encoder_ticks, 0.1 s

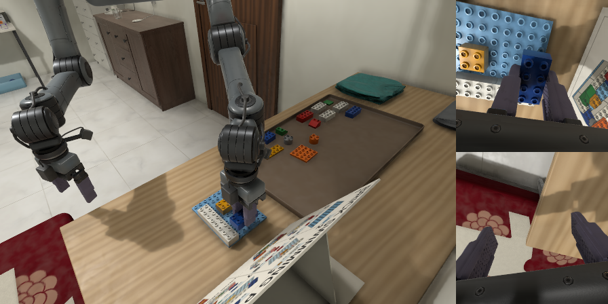R joints 9 -2 -6 87 -10 -97 46, 483 -180 78, 0 0 -100, 50 87 -1, 94. L joints 37 3 -1 45 -21 -81 -37, 614 251 57, 0 0 -100, 83 56 0, 30. Torso joints 522. Base. Camera 1018 210 560, -79 3 -61, 10 99 -7
2155,2025,1982,3039,1930,943,2576,94,2464,2086,2038,2558,1812,1126,1628,30,522,0,0,2048

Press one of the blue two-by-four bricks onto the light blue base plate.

2155,2025,1982,3039,1930,943,2576,94,2464,2087,2037,2553,1813,1131,1627,22,522,0,0,2048
